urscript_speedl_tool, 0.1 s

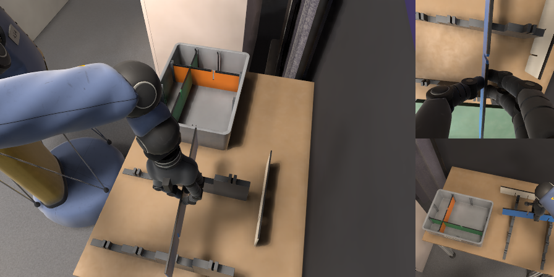R -76 695 294, 7 100 -2, 99 -8 -15, 0, tips 0 -10 176, 15 10 178, -15 10 177. Base. Camera 928, -1 83 55, 100 2 0

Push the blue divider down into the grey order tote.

speedl(in_tool([0.183, 0.024, -0.110, 0.02, 0.06, -1.03]), a=5)
rq_move(255)
set_thumb([0.000, 0.000, 0.000])
set_index([0.000, 0.000, 0.000])
set_middle([0.000, 0.000, 0.000])
set_base([0.000, 0.000, 0.00])
